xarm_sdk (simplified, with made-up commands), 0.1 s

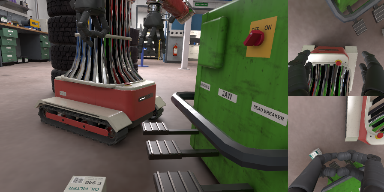R 232 -324 417, 0 0 -100, 0 100 0, 0, tips 1 0 146, 18 10 112, -18 8 111, -18 -8 111. L 322 -53 401, 0 0 -100, 0 -100 0, 126, tips 18 74 147, 18 -74 147, -18 -74 147, -18 74 147. Camera 712 -806 393, -48 85 -22, 87 50 4
right.set_servo_cartesian([231.8, -324.3, 416.9, -179.9, -0.1, -179.9])
right.set_gripper_position(0)
right.move_thumb(1.4, 0.1, 145.7)
right.move_index(18.4, 9.7, 112.3)
right.move_middle(-18.4, 8.5, 111.2)
right.move_ring(-18.4, -8.5, 111.2)
left.set_servo_cartesian([322.1, -52.7, 400.6, -180.0, 0.1, 0.0])
left.set_gripper_position(850)
left.move_thumb(18.4, 74.0, 146.6)
left.move_index(18.4, -74.1, 146.5)
left.move_middle(-18.4, -74.1, 146.5)
left.move_ring(-18.4, 74.1, 146.5)

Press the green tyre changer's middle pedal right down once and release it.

right.move_thumb(0.4, -1.1, 145.1)
right.move_index(18.4, 12.4, 109.8)
right.move_middle(-18.4, 11.5, 108.6)
right.move_ring(-18.4, -11.5, 108.6)
left.set_servo_cartesian([321.7, -52.6, 400.9, -180.0, 0.0, 0.0])
